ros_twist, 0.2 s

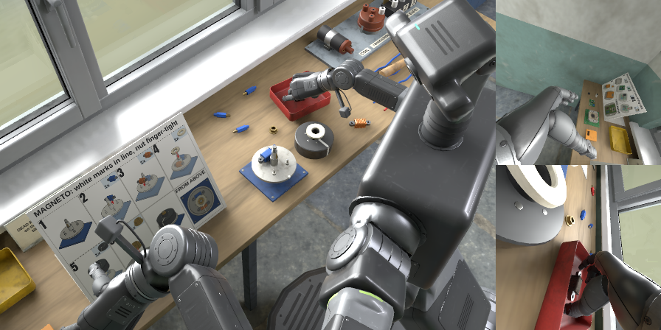R 423 -446 21, 36 -43 -83, 77 64 0, 53, tips 15 1 125, 15 92 125, 6 44 70, -10 41 63, -22 40 57. L 375 479 462, 76 -1 -65, 11 -98 14, 96, tips 15 12 123, 21 -106 124, 4 -106 125, -13 -107 122, -28 -104 102. Base. Camera -7 601 1237, 30 -50 -81, -87 -49 -2

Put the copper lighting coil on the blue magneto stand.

right_twist: {linear: {x: -0.001, y: -0.002, z: 0.011}, angular: {x: 0.00, y: 0.00, z: 0.00}}
right_gripper: {position: 0.053}
right_thumb: {thumb_x: 0.000, thumb_y: 0.000, thumb_z: 0.000}
right_index: {index_x: 0.000, index_y: 0.000, index_z: 0.000}
right_middle: {middle_x: 0.000, middle_y: -0.005, middle_z: 0.004}
right_ring: {ring_x: 0.000, ring_y: -0.003, ring_z: 0.005}
right_little: {little_x: -0.002, little_y: 0.001, little_z: 0.006}
left_twist: {linear: {x: 0.000, y: 0.000, z: 0.000}, angular: {x: 0.00, y: 0.00, z: 0.00}}
left_gripper: {position: 0.096}
left_thumb: {thumb_x: 0.000, thumb_y: 0.000, thumb_z: 0.000}
left_index: {index_x: 0.000, index_y: 0.000, index_z: 0.000}
left_middle: {middle_x: 0.000, middle_y: 0.000, middle_z: 0.000}
left_ring: {ring_x: 0.000, ring_y: 0.000, ring_z: 0.000}
left_little: {little_x: 0.000, little_y: 0.000, little_z: 0.000}
cmd_vel: {linear: {x: 0.000, y: 0.000}, angular: {z: 0.00}}
